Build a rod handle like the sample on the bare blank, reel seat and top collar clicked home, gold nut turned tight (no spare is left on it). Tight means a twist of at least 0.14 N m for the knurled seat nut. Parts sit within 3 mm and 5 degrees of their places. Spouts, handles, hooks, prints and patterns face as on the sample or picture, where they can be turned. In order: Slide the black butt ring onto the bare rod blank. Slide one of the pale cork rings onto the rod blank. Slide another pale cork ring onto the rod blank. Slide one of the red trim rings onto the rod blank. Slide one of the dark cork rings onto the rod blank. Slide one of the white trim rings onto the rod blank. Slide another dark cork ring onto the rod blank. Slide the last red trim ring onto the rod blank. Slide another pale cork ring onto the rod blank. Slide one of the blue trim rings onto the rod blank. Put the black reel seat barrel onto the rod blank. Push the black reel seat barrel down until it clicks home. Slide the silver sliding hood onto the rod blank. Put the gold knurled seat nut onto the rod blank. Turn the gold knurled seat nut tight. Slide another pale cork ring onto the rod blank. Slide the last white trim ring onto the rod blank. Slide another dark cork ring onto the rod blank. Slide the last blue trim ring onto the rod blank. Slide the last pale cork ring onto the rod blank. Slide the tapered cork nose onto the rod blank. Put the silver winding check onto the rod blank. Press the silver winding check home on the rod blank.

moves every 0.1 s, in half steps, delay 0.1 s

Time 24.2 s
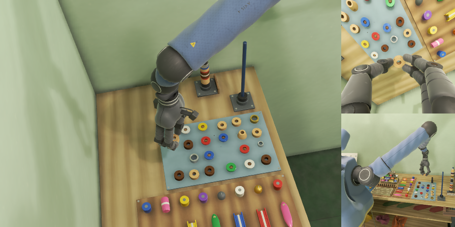C552 R472769433499600499455498411021t500477675i515521677m485521677e570630460

R527428522502462499500
R531430524502462499500
R534430527502462499500
R538434532502462499500
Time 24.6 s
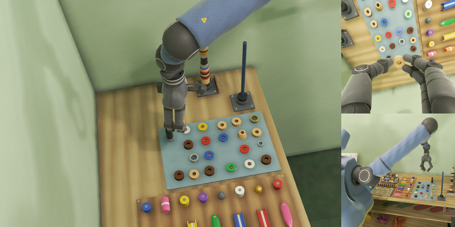C552 R478753438499600499482499402021t500477675i515521677m485521677e580623462

R542438533502462499500
R546442535500462497500
R547444540502462499500
R549448543502462499500
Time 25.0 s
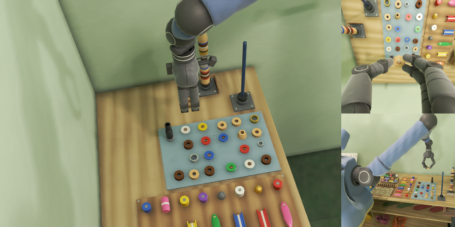C552 R488739446499600499515499401021t500477675i515521677m485521677e595614463

R555450544502462499500e553482509
R557454547502462499500e556504530
R561458551502462499500e558508531
R563462555502462499500
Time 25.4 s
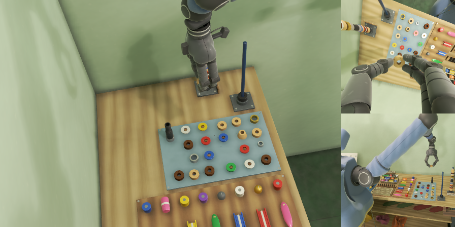C552 R497730455499600499539500408021t500477675i515521677m485521677e606612466

R566464555502462499500
R570468557502462499500
R571474558502462499500
R567486556502464499500
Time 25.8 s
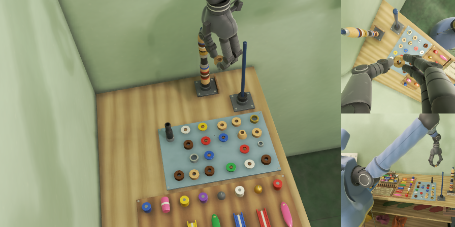C552 R513722470499600499566500425021t500477675i515521677m485521677e626609470

R559496553502468499500
R544502537503476498500
R527504522502484499500
R513500507502492499500
